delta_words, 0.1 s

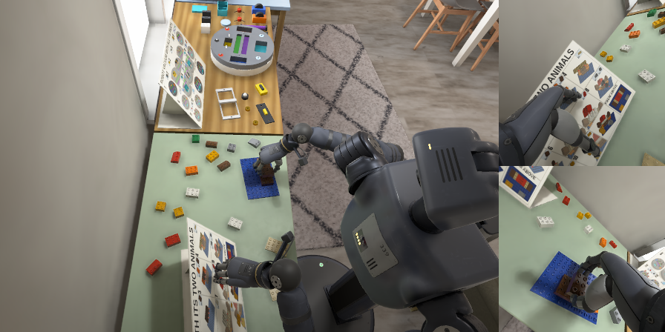R 153 1085 698, 1 100 -1, -98 0 -18, 42, tips 15 17 124, 23 74 125, 6 74 125, -10 42 56, -22 42 51. L 48 957 260, 0 100 0, 94 0 -34, 96, tips 15 12 123, 21 -106 124, 4 -106 125, -13 -107 122, -28 -104 102. Base. Camera 1159, 6 83 55, 100 -8 0

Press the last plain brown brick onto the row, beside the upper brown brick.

R down 8 near 1 tipleft 1 close 15t501519497i499490498m500491498r500500500l500500500 L right 0 B500500500
